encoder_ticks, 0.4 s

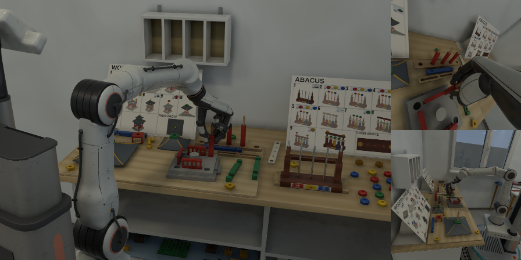R joints -3 -1 101 -38 58 25, 628 -21 114, -1 1 -100, 88 -47 -1, 16, tips 21 48 177, 34 87 178, 9 84 177, -15 61 79, -31 59 72. Torso joints 185. Base. Camera -636 -694 751, 79 46 -39, 51 -86 1
2019,2033,3202,1612,2709,2335,16,21,48,177,34,87,178,9,84,177,-15,61,79,-31,59,72,185,0,0,2048

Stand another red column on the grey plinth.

2019,2033,3199,1612,2712,2334,29,21,42,177,34,92,178,9,90,177,-14,58,88,-31,57,80,185,0,0,2048
